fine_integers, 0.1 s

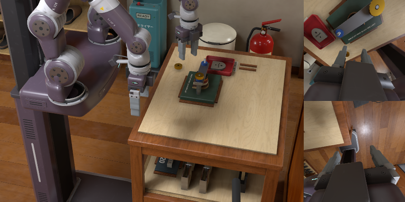R 298 -175 194, -1 0 -100, 0 -100 0, 94. L 374 239 138, 0 -1 -100, -68 -73 1, 46. Base. Camera 659 -1408 1162, -20 77 -60, 97 25 -1
29838,-17514,19448,31408,0,-93,9400,37412,23915,13760,29144,-11454,108,4601,0,0,0

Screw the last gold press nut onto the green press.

29854,-17504,19447,31397,-1,-96,9400,35119,27585,9901,31136,-3522,-53,4601,5,3,0
